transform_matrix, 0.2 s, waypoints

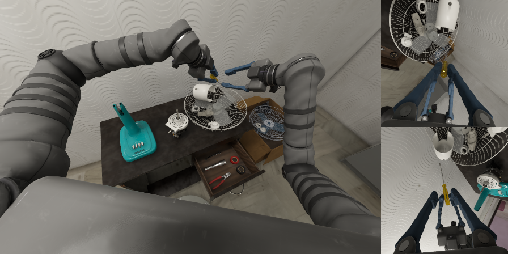R 596 -67 618, 53 69 -49, -75 11 -65, 35. L 609 -6 612, 54 -43 -73, 76 -13 64, 14. Camera 92 12 942, 57 9 -81, 16 -99 0
right matrix: 0.394 -0.751 0.530 0.596 -0.716 0.111 0.689 -0.067 -0.576 -0.651 -0.494 0.618; gripper: 0.035
left matrix: 0.367 0.758 0.539 0.609 0.895 -0.130 -0.427 -0.006 -0.254 0.639 -0.726 0.612; gripper: 0.014

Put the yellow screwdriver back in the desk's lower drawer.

right matrix: 0.394 -0.749 0.533 0.597 -0.715 0.114 0.689 -0.067 -0.577 -0.653 -0.491 0.618
left matrix: 0.367 0.758 0.539 0.609 0.895 -0.129 -0.428 -0.007 -0.255 0.639 -0.726 0.611; gripper: 0.000
